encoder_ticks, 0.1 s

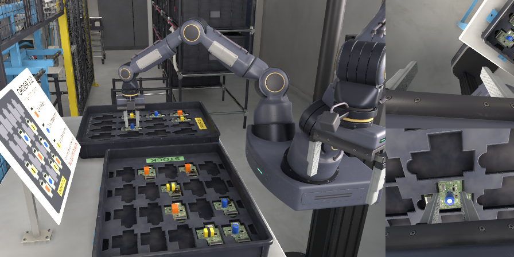R joints 9 53 -23 63 0 58 67, 572 -415 53, 0 0 -100, -100 0 0, 34. L joints 18 -18 -28 107 -23 75 -14, 187 484 275, 0 0 -100, 48 -88 0, 110. Torso joints 516. Base. Camera 554 1011 624, -15 -91 -39, -99 16 1
2155,2654,1782,2767,2049,2708,2813,34,2251,1848,1731,3266,1791,2901,1890,110,516,0,0,2048

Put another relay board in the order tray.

2152,2648,1781,2764,2048,2717,2814,34,2251,1848,1730,3266,1791,2901,1890,110,516,0,0,2048
